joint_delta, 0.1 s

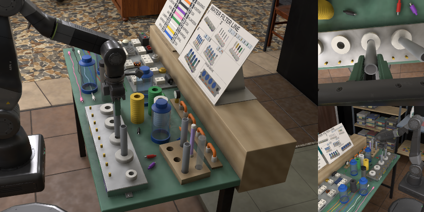R joints -5 19 97 0 64 1, 460 -31 173, 1 0 -100, 7 -100 0, 24. Torso joints 395. Base. Camera 330 -1165 957, 21 80 -56, 97 -23 2

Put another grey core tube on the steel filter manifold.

R500502501500497500495 B500500500
